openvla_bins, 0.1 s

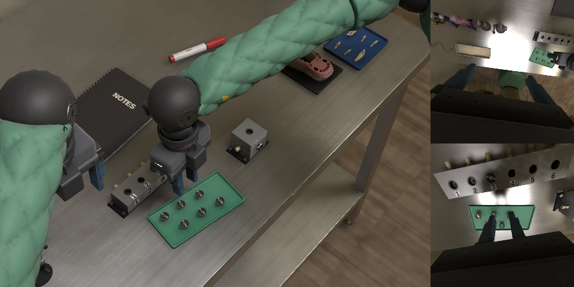R -55 70 1308, 5 65 76, 61 -62 49, 28. L -209 85 977, -3 60 80, 72 -54 44, 110. Camera 1147, 4 -60 -80

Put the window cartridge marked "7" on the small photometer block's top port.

134 135 125 123 128 118 66 128 128 128 128 128 128 255
